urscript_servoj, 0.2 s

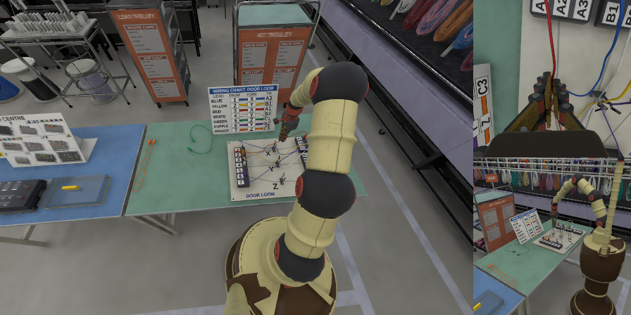R joints 22 30 18 89 0 42 65, 609 -234 102, 0 0 -100, -100 -5 0, 1. Torso joints 278. Base. Head -13 57. Camera 47 173 896, 52 -12 -84, -22 -98 0
servoj([0.3857, 0.5323, 0.3102, 1.5569, -0.0004, 0.7335, 1.1330])
rq_move(253)
set_torso([0.278])
set_base([0.000, 0.000, 0.0000])
set_head([-0.2190, 0.9986])

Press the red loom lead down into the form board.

servoj([0.3879, 0.5538, 0.3278, 1.5558, -0.0013, 0.6929, 1.1312])
rq_move(255)
